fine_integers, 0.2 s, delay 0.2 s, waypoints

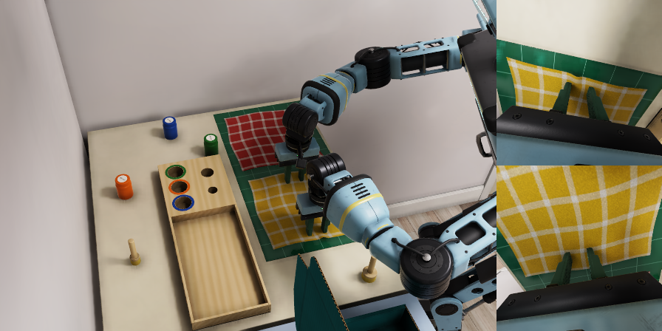R 589 12 15, 1 0 -100, 93 35 1, 29. L 524 193 15, 0 0 -100, 94 35 0, 30. Base. Camera 617 1070 1066, 7 -72 -69, -99 -10 1
58895,1159,1535,17801,25799,25,2944,52411,19266,1544,17940,25739,38,3022,0,0,0

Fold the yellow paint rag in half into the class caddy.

59125,1187,1005,17857,25779,106,1944,52509,19386,1148,17945,25761,-31,2066,14,-5,1
